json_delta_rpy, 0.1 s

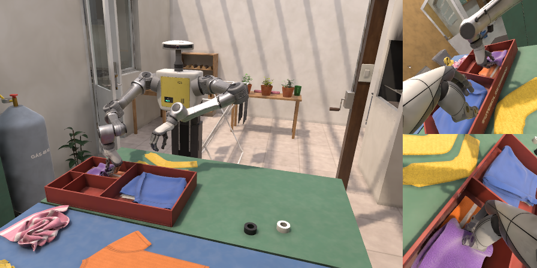R 741 -138 857, 2 -51 -86, -2 86 -51, 5, tips 15 33 135, 26 53 135, 10 55 137, -12 52 132. L 624 109 988, 9 -5 -100, -85 52 -10, 34, tips 14 -26 134, 25 -76 135, 7 -76 135, -12 -77 132. Base. Camera 1932 759 1595, -90 -28 -34, -30 95 2

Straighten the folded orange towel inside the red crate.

{"right": {"position": {"x": -0.1, "y": -1.3, "z": 7.0}, "rotation": {"roll": -0.5, "pitch": -0.1, "yaw": -0.1}, "grip": 0.00}}
